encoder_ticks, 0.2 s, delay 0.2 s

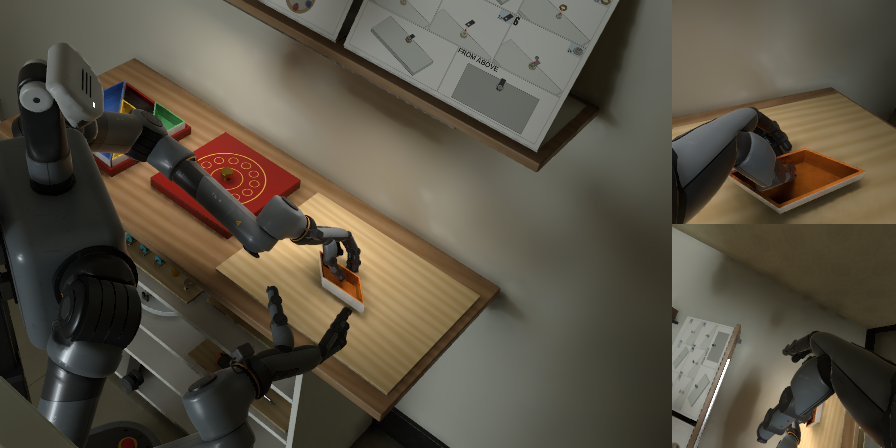R joints -30 17 54 140 -77 62 -114, 354 -317 406, 53 84 13, 82 -48 -31, 96, tips 17 -13 122, 29 106 123, 6 107 125, -18 107 121. L joints 44 38 -71 94 8 -53 121, 638 13 38, 22 -50 -84, -91 -42 0, 20, tips 16 -29 123, 25 -65 124, 6 -65 125, -13 -40 66. Torso joints 661. Base. Camera -78 -1035 1399, 39 61 -69, 89 -44 12
1710,2247,2660,3640,1172,2752,757,96,17,-13,122,29,106,123,6,107,125,-18,107,121,2547,2483,1244,3116,2139,1444,3430,20,16,-29,123,25,-65,124,6,-65,125,-13,-40,66,661,0,0,2048

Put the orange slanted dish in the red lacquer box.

1710,2248,2660,3640,1171,2752,757,96,17,-13,122,29,106,124,6,107,125,-18,107,121,2546,2481,1243,3113,2138,1445,3431,11,16,-34,123,25,-61,124,6,-59,124,-13,-40,67,661,0,0,2048
